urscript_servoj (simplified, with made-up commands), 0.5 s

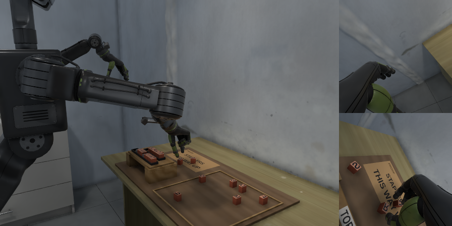R joints 77 26 -102 91 37 -52 56, 558 -44 64, 13 -12 -98, 87 49 5, 20, tips 15 22 124, 15 71 126, 7 44 74, -10 40 66, -21 39 60. L joints 84 79 -56 106 78 -85 30, 461 419 355, -1 0 -100, -100 -9 1, 96, tips 15 12 123, 21 -106 124, 4 -106 125, -13 -107 122, -28 -104 102. Torso joints 406. Base. Camera -33 -952 462, 50 84 -20, 86 -52 -1
right: servoj([1.3460, 0.4453, -1.7811, 1.5852, 0.6454, -0.9007, 0.9702])
right: rq_move(201)
right: set_thumb([0.015, 0.022, 0.124])
right: set_index([0.015, 0.071, 0.126])
right: set_middle([0.007, 0.044, 0.074])
right: set_ring([-0.010, 0.040, 0.066])
right: set_little([-0.021, 0.039, 0.060])
left: servoj([1.4619, 1.3829, -0.9790, 1.8524, 1.3531, -1.4908, 0.5159])
left: rq_move(0)
left: set_thumb([0.015, 0.012, 0.123])
left: set_index([0.021, -0.106, 0.124])
left: set_middle([0.004, -0.106, 0.125])
left: set_ring([-0.013, -0.107, 0.122])
left: set_little([-0.028, -0.104, 0.102])
set_torso([0.406])
set_base([0.000, 0.000, 0.0000])

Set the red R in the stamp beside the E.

right: servoj([1.3127, 0.4400, -1.7819, 1.5645, 0.6045, -0.8878, 0.9870])
right: set_ring([-0.010, 0.040, 0.065])
left: servoj([1.4615, 1.3824, -0.9793, 1.8512, 1.3530, -1.4905, 0.5153])
set_base([0.000, 0.000, 0.0001])
